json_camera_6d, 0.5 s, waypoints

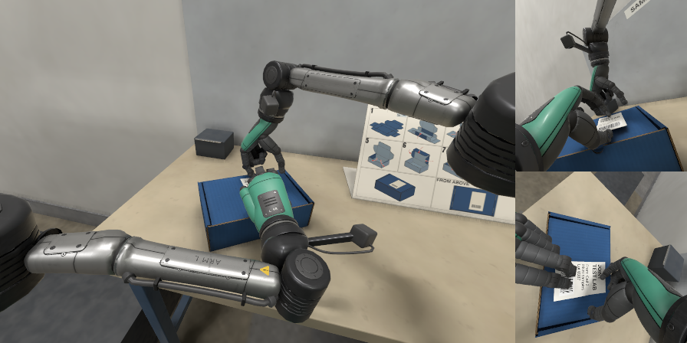R 22 1 507, 36 82 43, -91 20 38, 40, tips 15 8 124, 15 82 126, 6 44 74, -10 41 66, -22 39 59. L 26 42 431, -2 8 100, 31 95 -7, 35, tips 15 -17 124, 24 -67 125, 6 -67 126, -10 -41 64, -22 -38 58. Base. Camera 377, 5 -84 -53
{"right": {"position": [0.022, 0.001, 0.507], "rotation": [-0.223, 0.529, -0.818, -0.905, 0.199, 0.376], "gripper": 0.040, "thumb": [0.015, 0.008, 0.124], "index": [0.015, 0.082, 0.126], "middle": [0.006, 0.044, 0.074], "ring": [-0.010, 0.041, 0.066], "little": [-0.022, 0.039, 0.059]}, "left": {"position": [0.026, 0.042, 0.431], "rotation": [0.950, -0.309, 0.041, 0.312, 0.948, -0.068], "gripper": 0.035, "thumb": [0.015, -0.017, 0.124], "index": [0.024, -0.067, 0.125], "middle": [0.006, -0.067, 0.126], "ring": [-0.010, -0.041, 0.064], "little": [-0.022, -0.038, 0.058]}, "base": [0.000, 0.000, 0.000]}

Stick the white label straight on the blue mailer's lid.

{"right": {"position": [0.023, 0.011, 0.514], "rotation": [-0.218, 0.523, -0.824, -0.897, 0.226, 0.381], "gripper": 0.052, "thumb": [0.015, 0.008, 0.124], "index": [0.015, 0.109, 0.121], "middle": [0.006, 0.044, 0.074], "ring": [-0.010, 0.041, 0.065], "little": [-0.021, 0.039, 0.059]}, "left": {"position": [0.038, 0.060, 0.403], "rotation": [0.950, -0.311, 0.043, 0.313, 0.947, -0.072], "gripper": 0.027, "thumb": [0.015, -0.026, 0.124], "index": [0.024, -0.068, 0.125], "middle": [0.006, -0.067, 0.126], "ring": [-0.010, -0.040, 0.066], "little": [-0.021, -0.039, 0.059]}, "base": [0.000, 0.000, 0.000]}
